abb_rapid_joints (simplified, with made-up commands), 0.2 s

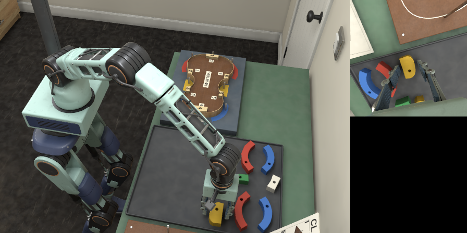R joints 29 55 6 71 -6 54 69, 588 -265 45, 0 0 -100, -100 0 0, 58. Torso joints 408. Base. Camera 578 -859 1150, -14 65 -75, 98 20 0
MoveAbsJ [28.6,55.0,5.9,71.1,-6.3,54.3,68.5], v10, fine, tool0;
g_MoveTo 57.7;
Set_torso [408.3];
Set_base [0.0,0.0,0.0];

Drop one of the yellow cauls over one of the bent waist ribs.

MoveAbsJ [29.0,54.7,6.2,71.5,-6.2,53.7,67.8], v10, fine, tool0;
g_MoveTo 29.7;
Set_base [-0.2,0.0,0.0];
